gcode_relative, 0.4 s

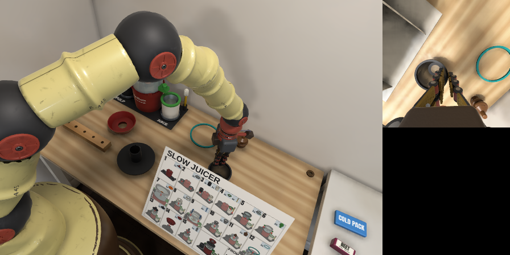R 541 -350 86, -1 1 -100, 86 51 0, 10. Base. Camera 8 -369 904, 61 17 -78, 37 -92 9

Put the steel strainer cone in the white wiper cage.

G91 G1 X1.9 Y1.8 Z8.7 A0.0 B0.0 C0.0 S0.0
